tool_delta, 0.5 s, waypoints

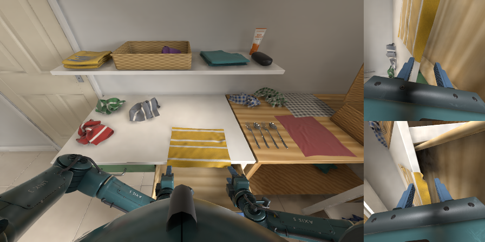R 220 580 264, 0 50 87, 1 87 -50, 49. L -56 580 267, -2 49 87, 1 87 -49, 49. Base. Head 0 43. Camera 1404, 0 68 73, 100 0 0

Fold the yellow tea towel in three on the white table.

R499477553500500500500 L500477554 B500500500 E501499
